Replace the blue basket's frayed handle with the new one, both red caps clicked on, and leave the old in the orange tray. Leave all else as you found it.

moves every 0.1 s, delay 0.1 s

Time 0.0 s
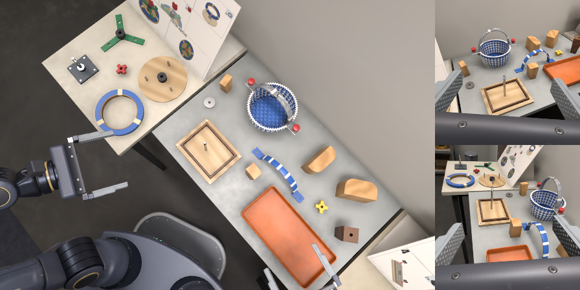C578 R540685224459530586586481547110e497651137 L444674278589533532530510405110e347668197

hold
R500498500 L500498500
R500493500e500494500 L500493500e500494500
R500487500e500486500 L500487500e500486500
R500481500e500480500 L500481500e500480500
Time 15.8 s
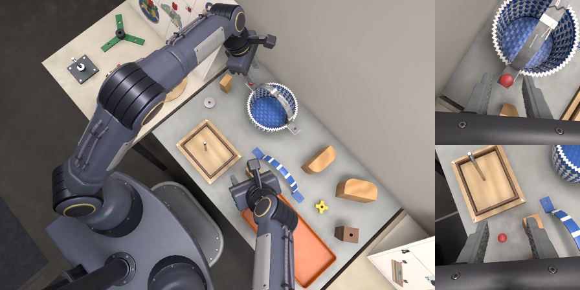C578 R517709275478586546591501542046e515612185 L526714348538591486465500406037e462630298

R523480540502493501500
R524482541503493501500
R524484541502493501500
R525488541502493501500
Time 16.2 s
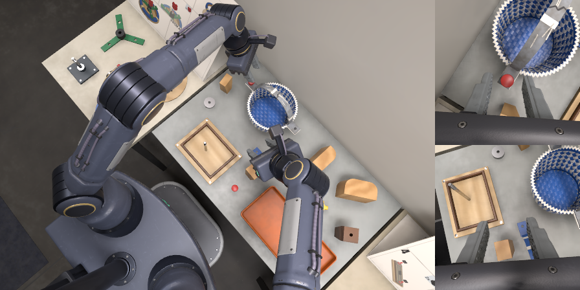C578 R528701293472585545586501551046e522616197 L526714348538591486465500406037e462629298

R525492542502493500500
R525497541502493500500e522529538
R525499542503493501500
R524501538503494501500
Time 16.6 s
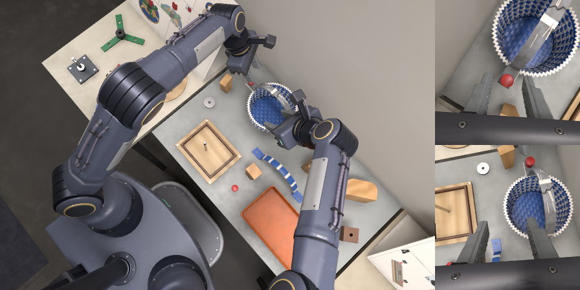C578 R539698311466583543580501561046e531626212 L526714348538591486465500406037e462629298

R519500531502495500500
R513500522501496500500
R508500513501498500500
R503499506
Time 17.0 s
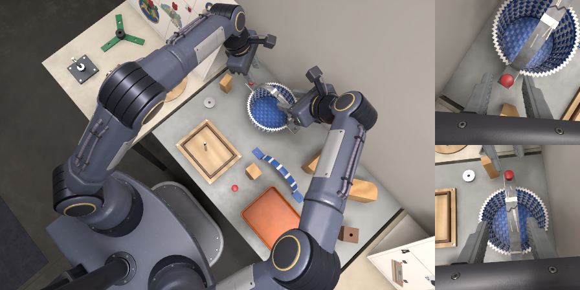C578 R546699323462582542575501566046e536639227 L526714348538591486465500406037e461629298

hold
hold
hold
R498503501 L500503499
R496507503 L499508499
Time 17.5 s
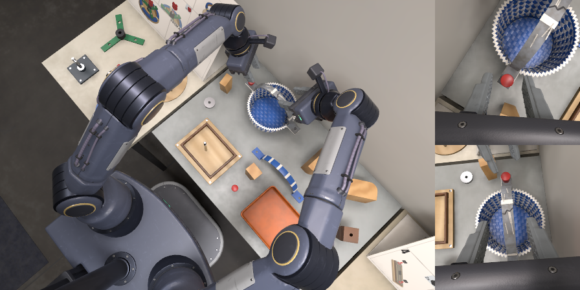C578 R547699325462582543575500566046e536641229 L526714348538591486465500406037e461629298

R493513506 L499515499
R491517508 L499519499
R491519509 L499519499
R492517508 L500516499
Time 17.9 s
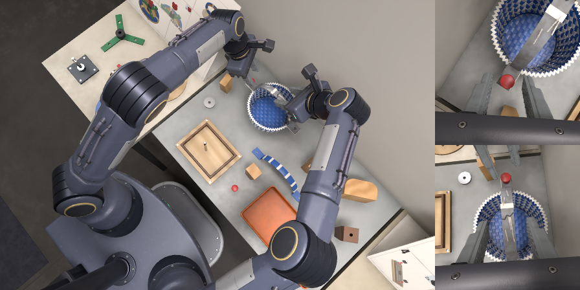C578 R544704327462582543575501566046e536643231 L526720348538591485465500406037e463631299

R493513506 L499514499
R493511505500500500460 L499512499500500500464
R495508503500500500460 L499507499
R497505502501500500460 L500503499
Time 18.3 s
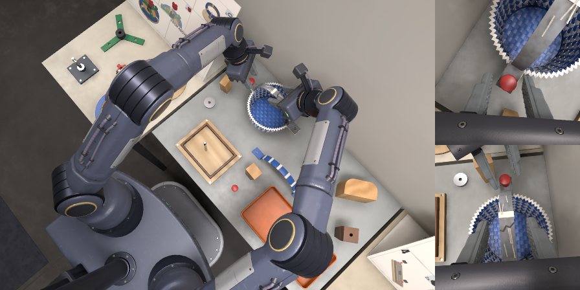C578 R541710331462582543575501566046e535645234 L526727348538591485465500406037e464634301

L500501499
R499499499500500500460
R499499499500500500471
R499499499
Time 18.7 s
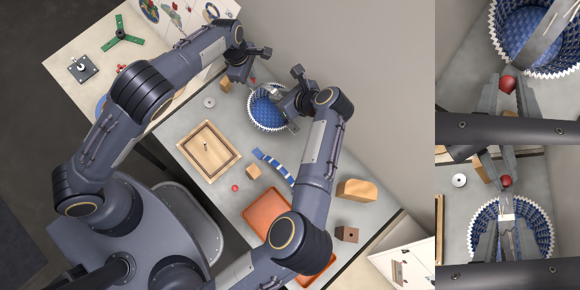C578 R541712331462582543575500566018e535646235 L526728348538591485465500406020e465634301

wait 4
R500501499
R499503499
R499505499 L499499499
R499507499 L499498499
L499495499
L499492499
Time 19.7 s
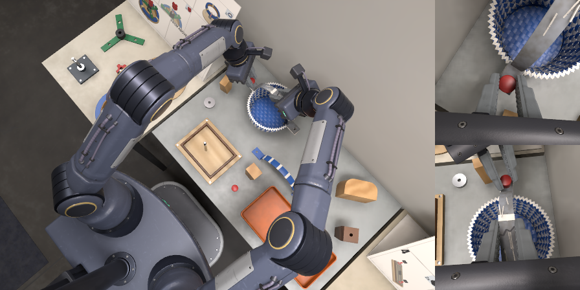C578 R541712331462582543575500566017e535646235 L526728348538591486465500406020e465634301

L500487500
L500487500
L500488499
L499491499
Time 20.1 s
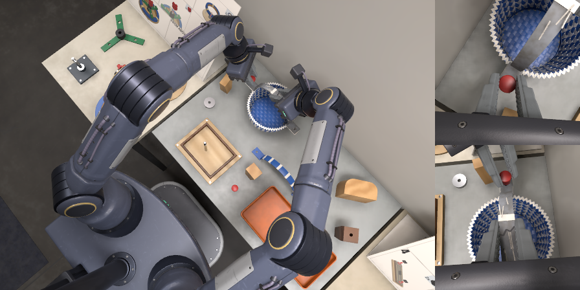C578 R541712331461582543575500566017e535646235 L526723348538591486465500406020e464633300

L499494499
hold
L500499500
hold
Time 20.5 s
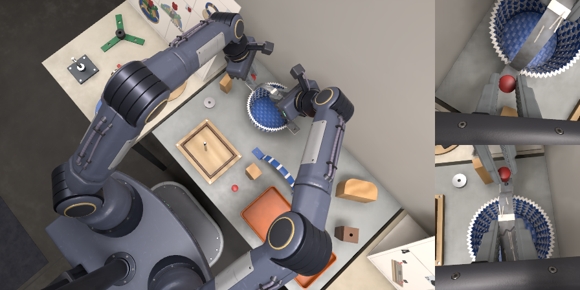C578 R541712331461581543575500566017e535646235 L526721348538591486465500406020e463632300

hold
R500506499 L499495499
R500504499 L497490499
R499500499 L492484499
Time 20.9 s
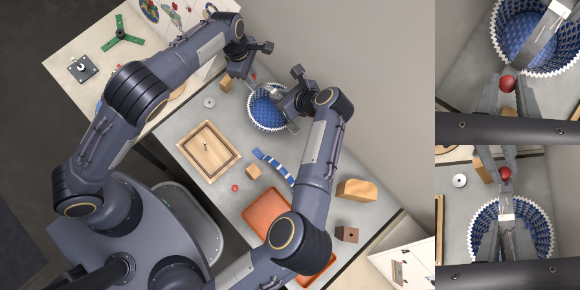C578 R541712331461581543575500566017e535646235 L526721348538591485465500406020e463631300

R499495499 L487479500
R499488498 L483476499
R499481497 L481478499
R500477493 L483483499
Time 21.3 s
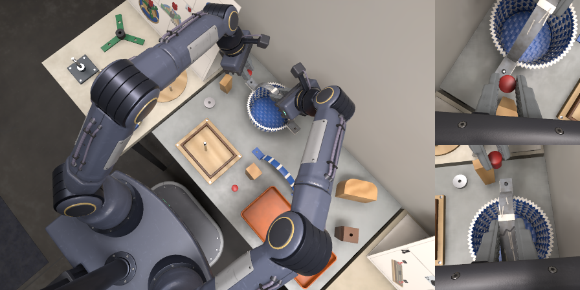C578 R541710331462582543575500566017e535645234 L522713348538591485465500406020e458626298

R500476488 L489490499
R501477477 L495495499
R501483467
R502489457
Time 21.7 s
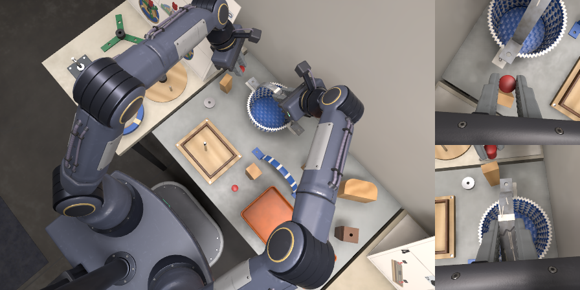C578 R541700326462582543575500566017e534639229 L517708348538591485465500406020e454623297

R503495449
R503499444 L499499499
R502500444
R502500444499500500500
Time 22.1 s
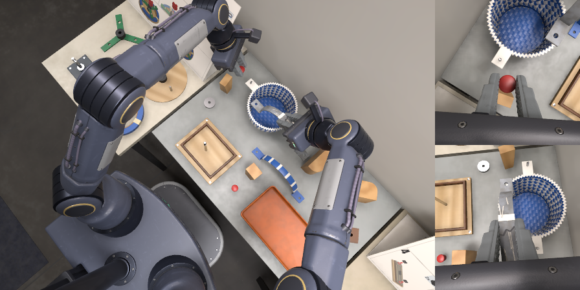C578 R542698305462582544575500566017e534628211 L517708348538591485465500406020e454623297

R503500443
R503501445e492489460
R503501444
R503500444
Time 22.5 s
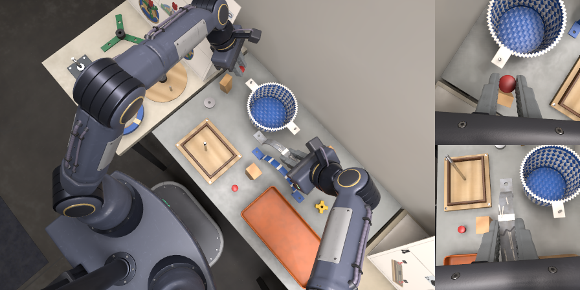C578 R544698282462582544575500566017e531621192 L516708348538591485465500406020e454623297

R503500444
R503501444
R502502445
R502507449
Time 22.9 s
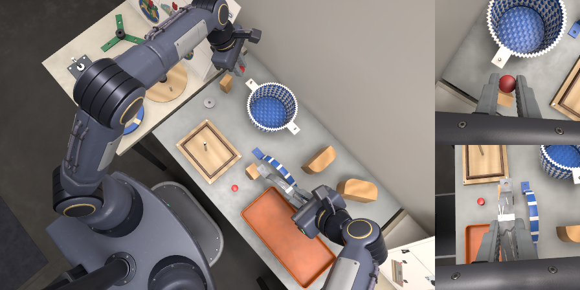C578 R546698257462582543575500566017e523616177 L517708348538591485465500406020e454623297

R502514452
R502526459
R501535468
R501542476
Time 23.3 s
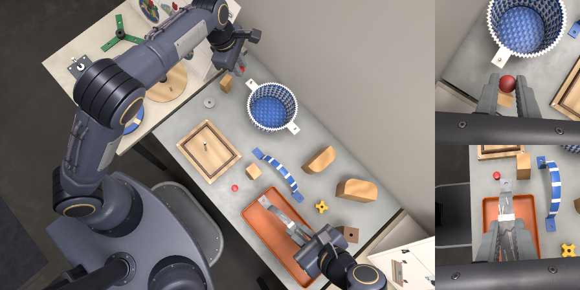C578 R547705237462582543575500566017e517615171 L516708348538591485465500406020e454623297

R500543484
R500539491
R500532496
R499524498
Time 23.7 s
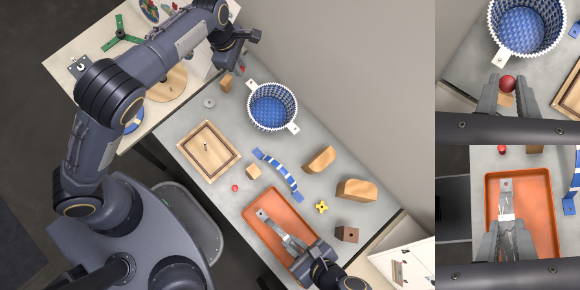C578 R547723230462582543575500566017e526619172 L517708348538591486465500406020e454623297

R499515499
R499508499
R499504500
R499501500
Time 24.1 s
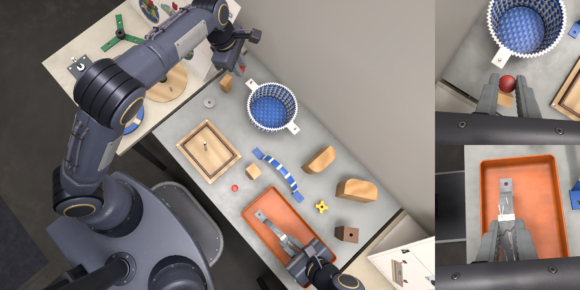C578 R547731229462582543575500566017e531622173 L517708348538591486465500406020e454623297

hold
hold
hold
hold
R499500500
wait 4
R499499500500501499510
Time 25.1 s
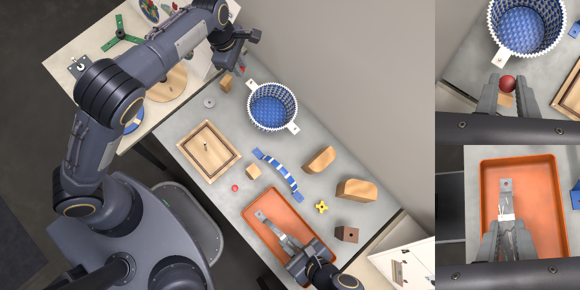C578 R547731229462582543575500566017e531623173 L517708348538591485465500406020e454623297

R499499500500501499508
hold
hold
R500497498500500500514
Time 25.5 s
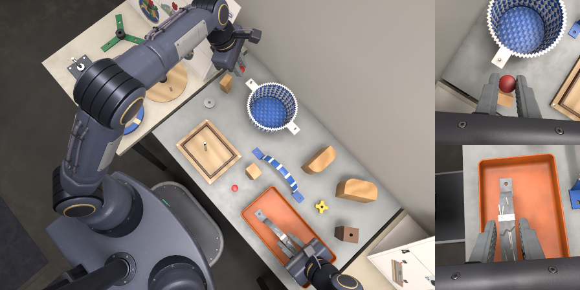C578 R547731230463582544576500565025e531622173 L517708348538591485465500406020e454623297

R501493496
R504487495500500500521
R507479496
R508472501
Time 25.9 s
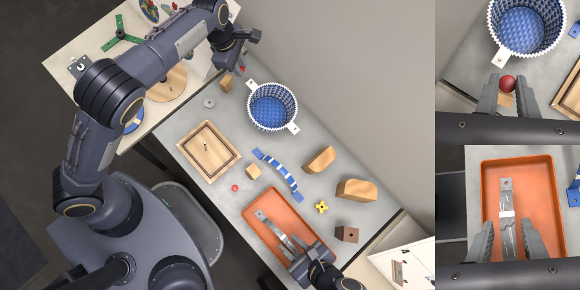C578 R549727228463582544576500565041e529621172 L517708348538591485465500406020e454623297

R508468510
R506469521500499500500
R503474533
R501483541
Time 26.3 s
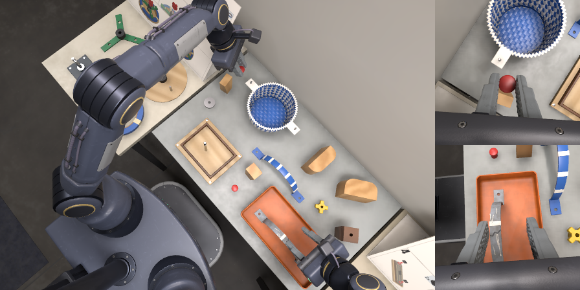C578 R552715234462582543575500566046e524618172 L517708348538591486465500406020e454623297

R498491548
R497497551
R498502550e521512523
R499504547
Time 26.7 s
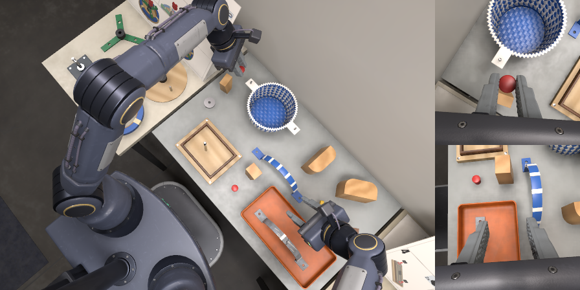C578 R552712255462582543575500566046e529620180 L517708348538591486465500406020e454623297

R501506542
R501506533
R501505521500499500500
R501503511
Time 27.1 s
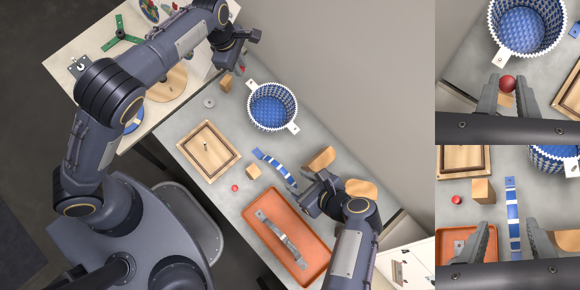C578 R552714272462582543575500566046e536625190 L517708348538591485465500406020e454623297

hold
hold
hold
hold
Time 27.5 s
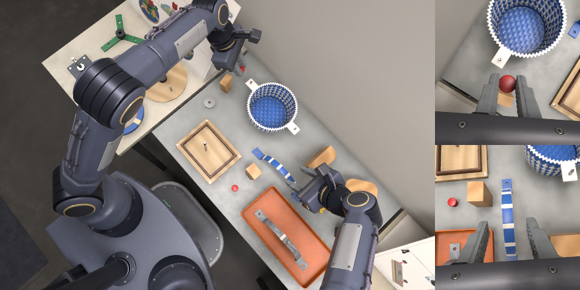C578 R553715274461582542574501567046e538627193 L517708348538591485465500406020e454623297

R498504501
R496511502
R493520505
R492526507
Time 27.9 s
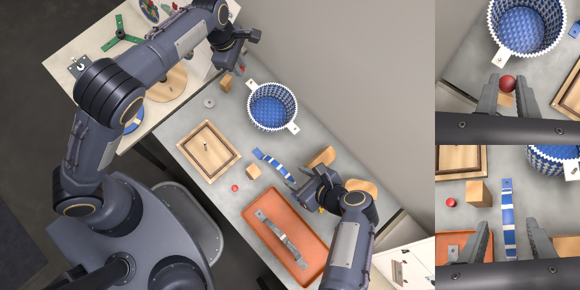C578 R552718274461582542574501567046e538627193 L517708348538591485465500406020e454623297

R491525508
R491521507
R492516506
R494512506500501499460
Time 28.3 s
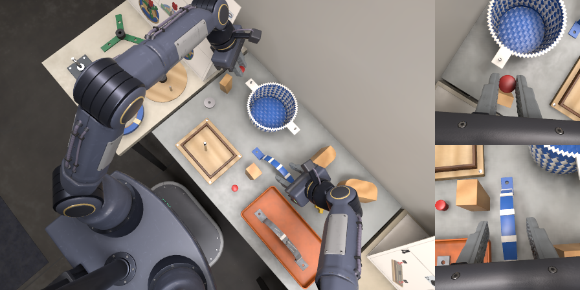C578 R548729278461582542574501567046e542632198 L517708348538591485465500406020e454623297

R495508504500500499460
R496505502500500500460
R498502501501500500460
R499500500501500500472
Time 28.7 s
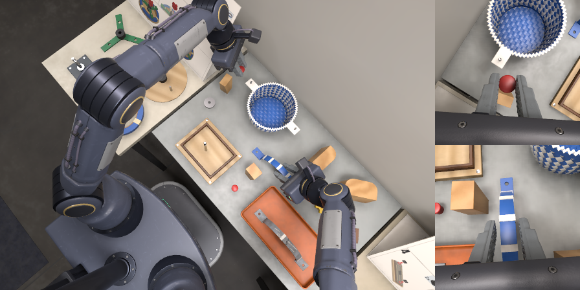C578 R547732280462582542575500567021e543633200 L517708348538591485465500406020e454623297

R500499500500500500500
hold
hold
hold
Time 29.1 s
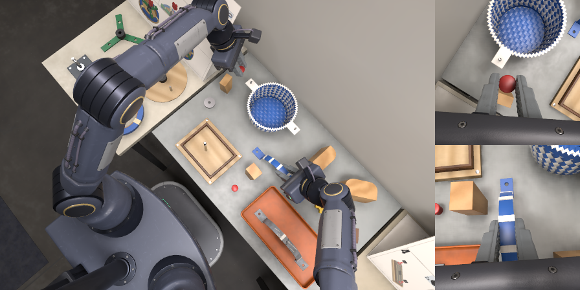C578 R547732280462582543575500567017e543634200 L517708348538591485465500406020e454623297

hold
R499499499
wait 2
R499497499
R499492499
R499483500
R499474500
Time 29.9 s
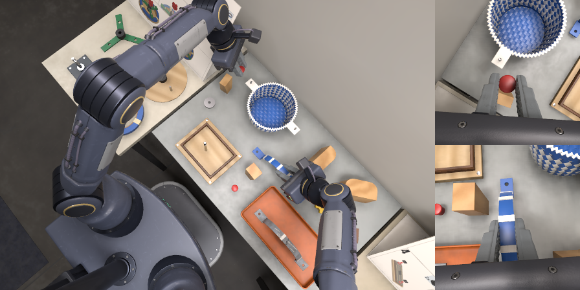C578 R547730280462582543575500567017e543633200 L517708348538591485465500406020e454623297

R499463500
R499455500
R496453503
R493455508
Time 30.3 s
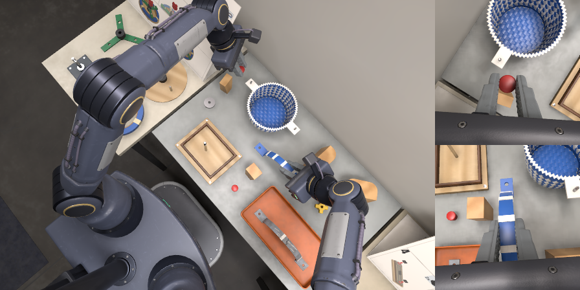C578 R547714280462582543575500566017e536626196 L517708348538591485465500406020e454623297

R491462518
R490469527
R490481536
R492490543
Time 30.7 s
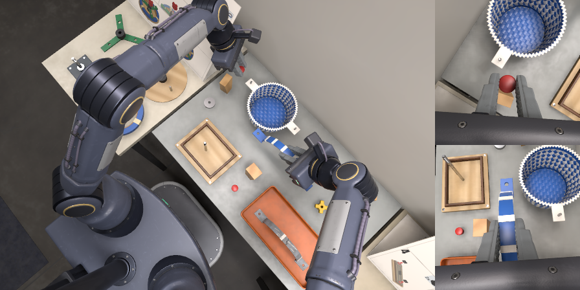C578 R543699289462582542575500567017e531622198 L516708348538591486465500406020e454623297

R494497548e508517536
R497500550
R498503549
R498505546
